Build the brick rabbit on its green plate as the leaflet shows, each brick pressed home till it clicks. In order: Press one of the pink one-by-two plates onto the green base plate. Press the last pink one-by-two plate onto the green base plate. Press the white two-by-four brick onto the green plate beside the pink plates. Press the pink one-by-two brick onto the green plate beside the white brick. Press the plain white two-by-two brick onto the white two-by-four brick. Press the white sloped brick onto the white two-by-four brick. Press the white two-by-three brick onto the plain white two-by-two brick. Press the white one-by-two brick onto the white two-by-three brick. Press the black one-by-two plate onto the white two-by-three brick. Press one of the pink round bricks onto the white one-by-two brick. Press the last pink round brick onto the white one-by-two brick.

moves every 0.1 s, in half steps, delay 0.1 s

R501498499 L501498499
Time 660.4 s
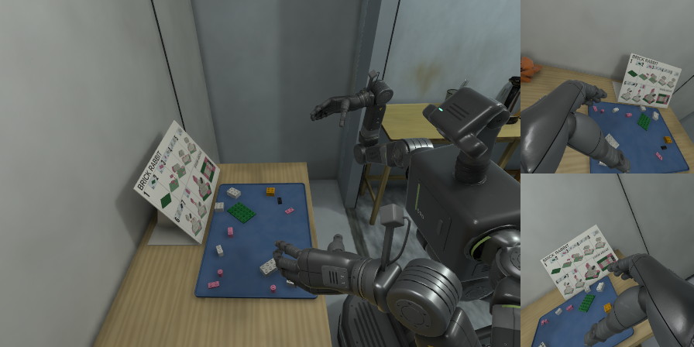C539 R554626480440540431423495564096t515488623i521606624m504606625r487607622l472604602e609685509 L518615335492554584599496511096t515512623i521394624m504394625r487393622l472396602e584649262

Rm500498500
Ri498500500m500481499r500489501l500498501
Ri496500500m500456485r500458494l502476507
Ri495500500m502445462r502437467l506446496
Rm502459456r503449447l507439468
Ri498500500m502482469r502477457l505461455
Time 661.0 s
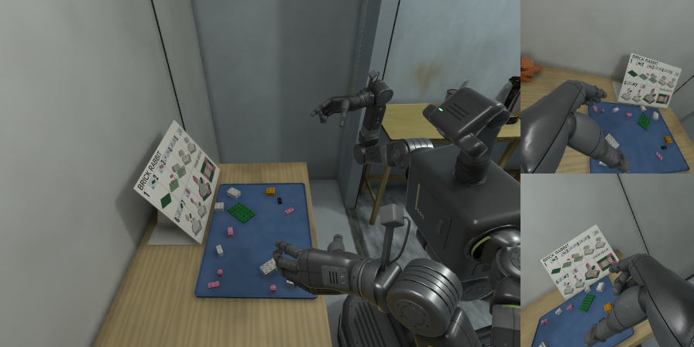C539 R554626480440540431423495564076t515488623i517605624m505553599r488550603l476563606e609685509 L518615335492554584599496511096t515512623i521394624m504394625r487393622l472396602e584649262

Rl501489465
Rm500499494r500500496l500500486
Rm500500495r500500498
Rr500500498l501500498
R499496496499498501500r500500498
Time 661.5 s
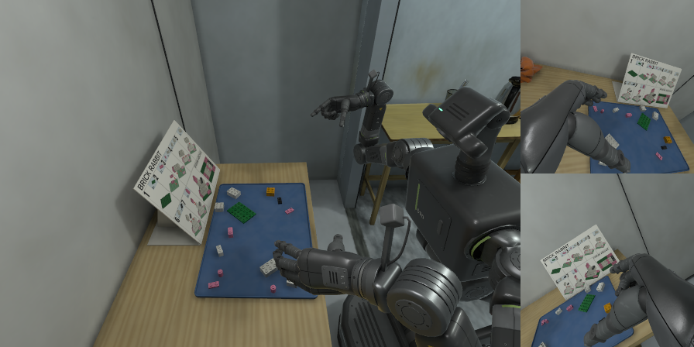C539 R554626480440540431423495564072t515488623i515605624m506543575r490540570l478538563e609685509 L518614335492554584599496511096t515512623i521394624m504394625r487393622l472396602e584649262

R494492492494496503500r500500498l501500498
R491488486490494504500r500500498
R487482479484492504500l500500499
R484478473482490504500e480500497
R481472468477486506500r500501499l500501499e475500495
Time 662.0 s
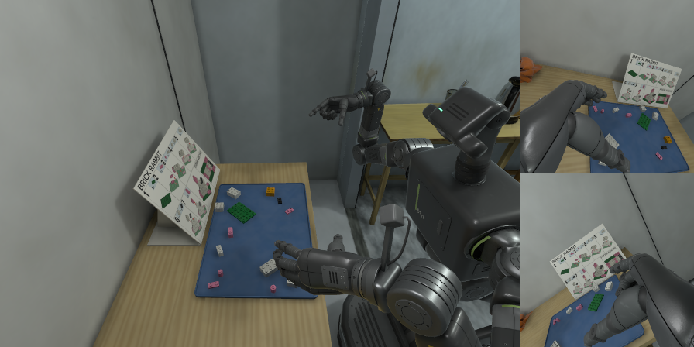C539 R552623477442533426421498561072t515488623i515605624m506543574r490539567l479538561e608685509 L518615335492554584599496511096t515512623i521394624m504394625r487393622l472396602e584649262

R480466461473482507500e473502493
R478462456468480507500e473502493
R478458451463478506500e469500492
R480454446459474505500e466500492
R481448442458470503500e463498492
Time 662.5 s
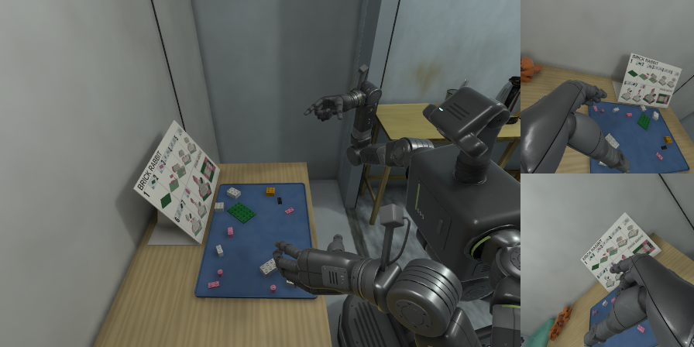C539 R547613466455509411412508546072t515488623i515605624m506543574r490540566l479539560e601685508 L518615335492554584599496511096t515512623i521394624m504394625r487393622l472396602e584649262

R483444441453468502500e459496490
R485438438450464499500e456494488
R490436436446462495500e455492486
R492434436446458492500e453490485
R494434435446454486500e450486485
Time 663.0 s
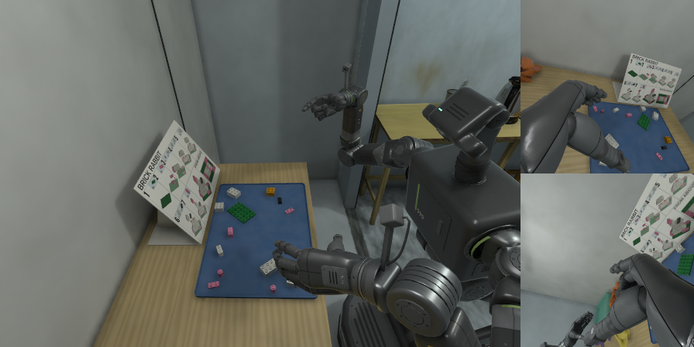C539 R544598450482470406403522512072t515488623i515605624m506543574r490540566l479539560e591683506 L518614335492554584599496511096t515512623i521394624m504394625r487393622l472396602e584648262

R495432436445452482500e450482485
R497432438445450476500e450480485 L503498500
R495434439447448473500e450478485
R495436439449444469500e449472483
R493440442450444465500e452470483
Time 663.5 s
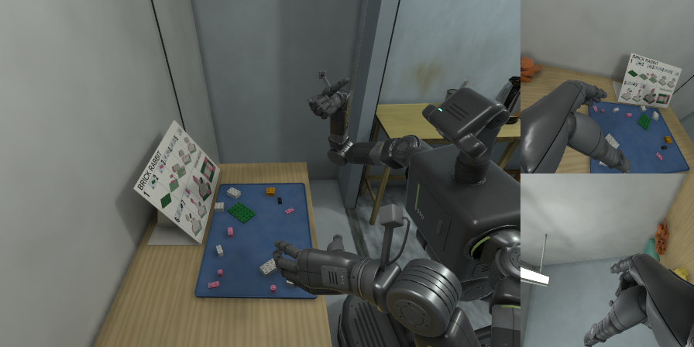C539 R543578434511428431418533453072t515488623i515605624m506543574r490540566l479539560e576677501 L518615335492554584599496511096t515512623i521394624m504394625r487393622l472396602e584649262

R491446441454442461500e453468482
R487450442457442458500e455464483
R483456441460442455500e455460483
R478464439463444452500e459458485
R474470438466446449500e462454485
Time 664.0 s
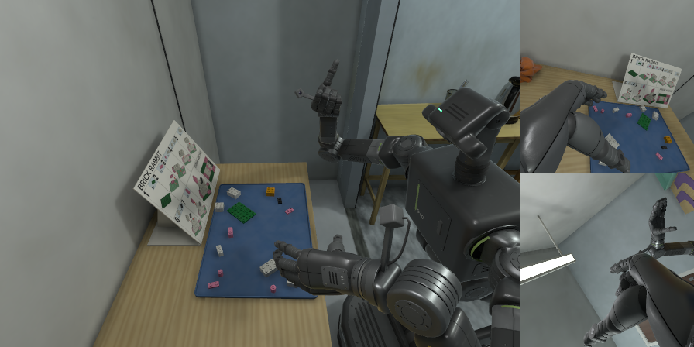C539 R539566422507407465459530414072t515488623i515605624m506543574r490540566l479539560e567670498 L518615335492554584599496511096t515512623i521394624m504394625r487393622l472396602e584649262

R471478438469448449500e465452485
R468486438471450449500e467452485
R463494438474454449500e470452485
R461500442476458451500e474450486
R460508447477462452500e479450487
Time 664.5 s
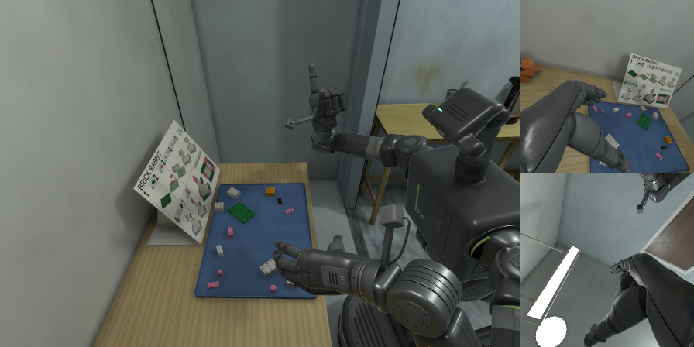C539 R529562408475404486510511401072t515488623i515605624m506543574r490540566l479539560e558658494 L518615335492554584599496511096t515512623i521394624m504394625r487393622l472396602e584648262

R460514449478464453500e480450489
R459518454480468455500e483450489
R459524459480472458500e486452489
R460524466480478461500e490452490
R462526473481482462500e491456492
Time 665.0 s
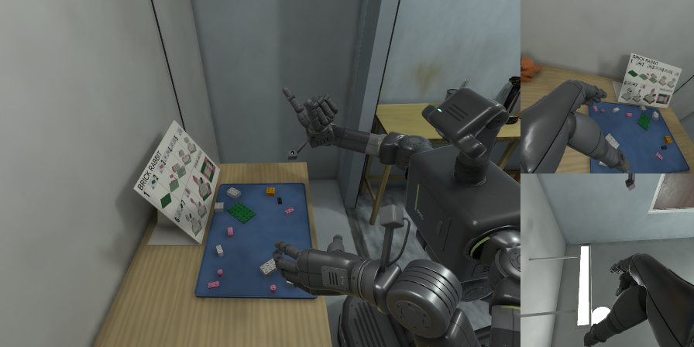C539 R517568396443418492536484408072t515488623i515605624m506543574r490540566l479539560e553646491 L518615335492554584599496511096t515512623i521394624m504394625r487393622l472396602e584649262

R462526479483484466500e493458490
R465528485484486470500e496460493
R467526490483490475500e499462496
R470524496484492476500e500464497
R472520500486494480500e499470493
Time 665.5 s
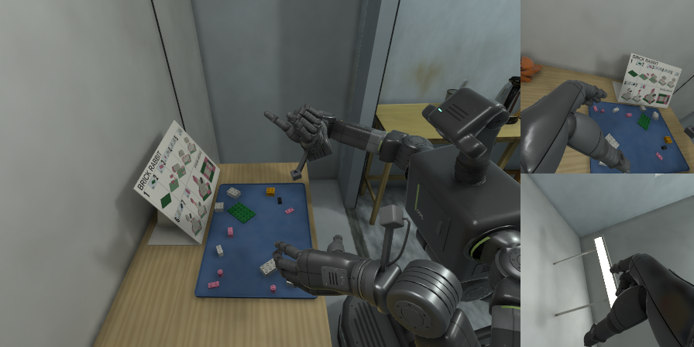C539 R506576392423436496539458418072t515488623i515605624m506543574r490540566l479539560e552634489 L518614335492554584599496511096t515512623i521394624m504394625r487393622l472396602e584648262

R475518503489496483500e500476497
R479516504489498486500e500474494
R484514504491498489500e503476500
R489510506491498492500e501484499
R492506506494500494500e500490497
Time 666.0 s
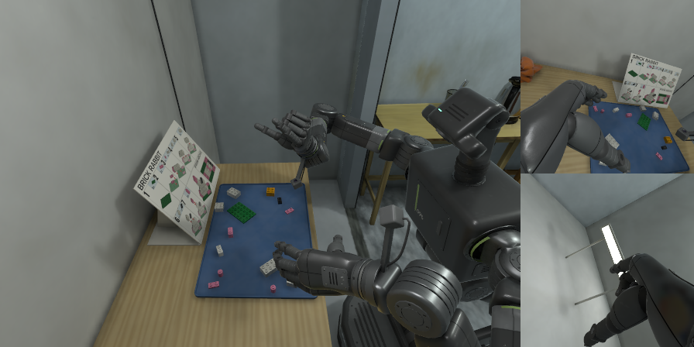C539 R500581392416445499536447423072t515488623i515605624m506543574r490540566l479539560e552628488 L518615335492554584599496511096t515512623i521394624m504394625r487393622l472396602e584648262

R494504506496500496500e500492497
Re501494501
hold
hold
hold
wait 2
